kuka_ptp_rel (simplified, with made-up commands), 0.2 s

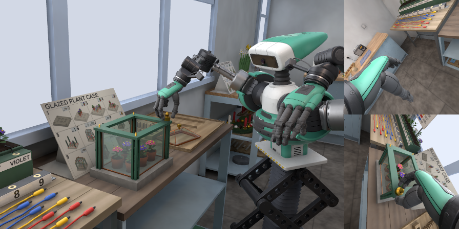R joints 128 31 -102 102 85 -68 58, 527 -9 215, -1 -1 -100, 96 28 -1, 32, tips 15 23 125, 24 70 125, 6 70 125, -10 40 65, -22 40 57. L joints 78 130 -37 123 105 -79 28, 299 485 302, 0 1 -100, -91 -42 0, 96, tips 15 12 123, 21 -106 124, 4 -106 125, -13 -107 122, -28 -104 102. Torso joints 221. Base. Camera 753 1175 550, -19 -94 -26, -98 19 5

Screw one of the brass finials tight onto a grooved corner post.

R: PTP_REL {A1 -5.86, A2 3.04, A3 4.99, A4 -3.83, A5 10.36, A6 5.07, A7 -30.61}
L: PTP_REL {A1 0.01, A2 -0.01, A3 -0.19, A4 -0.05, A5 -0.05, A6 0.10, A7 -0.08}
